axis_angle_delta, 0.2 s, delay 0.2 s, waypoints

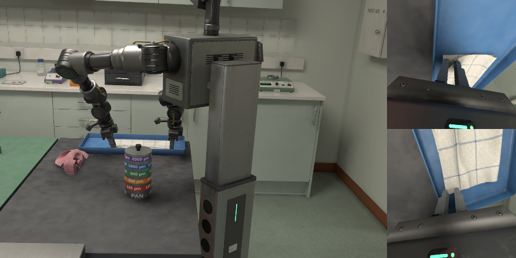R 320 -10 38, 25 -9 -96, 79 -55 26, 15. L 491 225 35, 9 -33 -94, 79 -55 26, 15. Base. Camera -1247 1080 743, 75 -59 -30, -60 -80 5

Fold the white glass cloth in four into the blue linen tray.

right position: 0.4 0.3 3.2; rotation: 0.55 0.83 0.00 11.7
left position: -0.4 0.0 3.7; rotation: 0.58 0.82 0.00 9.5
base: 0.0 0.0 0.0
